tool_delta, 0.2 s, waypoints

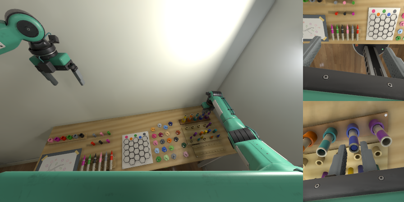R 474 784 541, 2 100 0, 98 -1 17, 24. L -366 303 367, 0 100 0, 100 0 0, 110. Base. Head 0 49. Camera 902, 0 76 65, 100 0 0

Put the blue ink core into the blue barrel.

R500500499502501500500 L500500500500500500500 B500500501
